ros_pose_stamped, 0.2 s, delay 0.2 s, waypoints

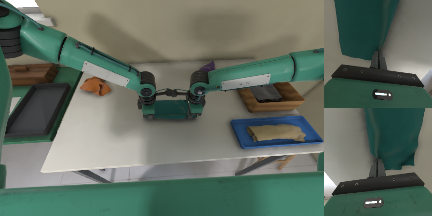R 489 -158 26, 0 1 -100, 100 1 0, 3. L 495 34 24, 0 -1 -100, -100 -1 0, 2. Head -3 53. Camera 130 -5 572, 60 -3 -80, -5 -100 0
right_pose: {position: {x: 0.4893, y: -0.1584, z: 0.0256}, orientation: {x: -0.703, y: -0.712, z: -0.003, w: 0.002}}
right_gripper: {position: 0.0026}
left_pose: {position: {x: 0.4951, y: 0.0342, z: 0.0240}, orientation: {x: 0.710, y: -0.704, z: 0.004, w: 0.002}}
left_gripper: {position: 0.0023}
head: {pan: -0.050, tilt: 0.923}

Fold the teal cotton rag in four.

right_pose: {position: {x: 0.4878, y: -0.1585, z: 0.0257}, orientation: {x: -0.701, y: -0.713, z: -0.001, w: 0.003}}
right_gripper: {position: 0.0028}
left_pose: {position: {x: 0.4936, y: 0.0350, z: 0.0237}, orientation: {x: 0.712, y: -0.702, z: 0.004, w: 0.002}}
left_gripper: {position: 0.0031}
